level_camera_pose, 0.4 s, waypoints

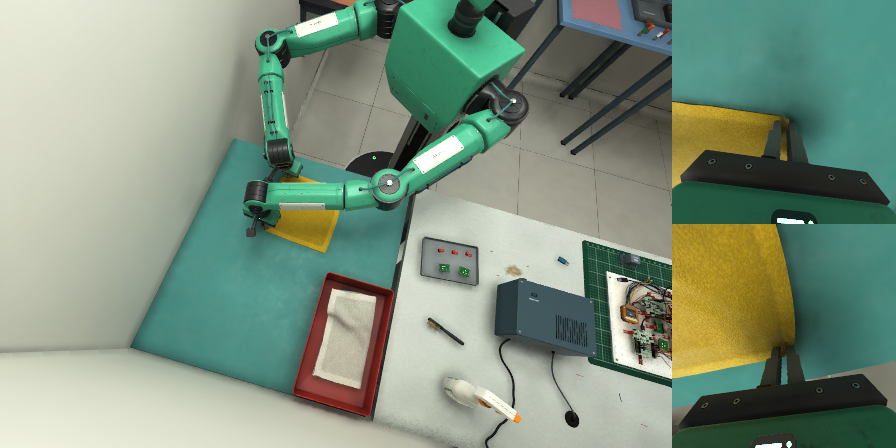R -79 1004 593, 9 97 22, -92 0 38, 9. L -153 1005 384, -2 100 -4, -93 0 38, 9. Base. Camera 1020, 9 93 37, 100 -10 0
R480751398509597522408500538009 L462751346498600496407500538009 B500500500

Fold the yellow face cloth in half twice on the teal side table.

R482752398508597522407499537000 L464752345498600496407500538001
